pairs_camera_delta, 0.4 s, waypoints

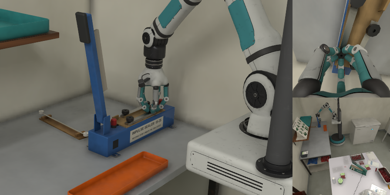R 19 36 1707, -5 94 34, -21 -34 92, 20, tips 0 -18 146, 16 -6 146, 10 15 146, -11 14 146, -16 -5 145. Base. Camera 1498, 5 -94 -33

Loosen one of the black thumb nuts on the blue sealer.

position x=-1 y=-1 z=-1 rotation rx=+2.3 ry=-46.1 rz=-16.3 grip=-15 thumb thumb_x=+0 thumb_y=+13 thumb_z=-7 index index_x=-17 index_y=+7 index_z=-11 middle middle_x=-10 middle_y=-18 middle_z=-12 ring ring_x=+14 ring_y=-15 ring_z=-12 little little_x=+17 little_y=+5 little_z=-10 | base forward=+0 left=+0 turn_left=+0.0
